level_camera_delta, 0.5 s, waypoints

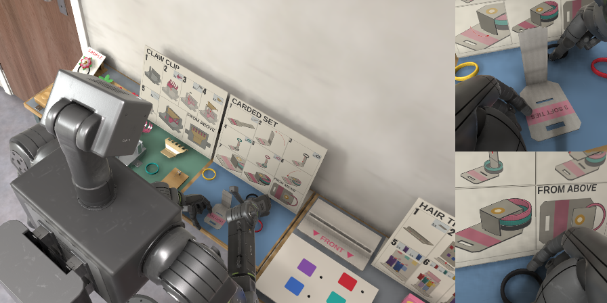R 172 1264 770, -20 81 56, 94 0 33, 26, tips 14 13 104, 14 66 105, 5 37 55, -8 33 50, -18 33 45. L 17 1258 694, 43 84 -34, -47 -11 -87, 38, tips 13 -4 105, 12 -74 105, 5 -36 63, -8 -34 56, -18 -32 50. Base. Camera 1275, 6 79 60, 100 -7 0

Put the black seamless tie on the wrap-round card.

R488431496506486507486t499505500i499494499m500500500r500502499l500501500 L499503500499500501499t500499500i497501500m500500500r500500500l500500500 B500500500
